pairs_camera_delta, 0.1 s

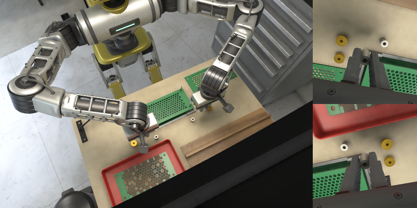R -47 117 788, 5 43 90, -91 40 -14, 15. L 186 13 826, 5 43 90, -90 40 -15, 15. Base. Camera 850, -5 -43 -90

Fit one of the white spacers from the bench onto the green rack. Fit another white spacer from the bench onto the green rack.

R: position x=-7 y=-36 z=-10 rotation rx=+0.1 ry=-0.1 rz=+0.0 grip=-15 | L: position x=-20 y=-32 z=-12 rotation rx=+0.1 ry=-0.1 rz=+0.0 grip=-15 | base forward=+0 left=+0 turn_left=+0.0
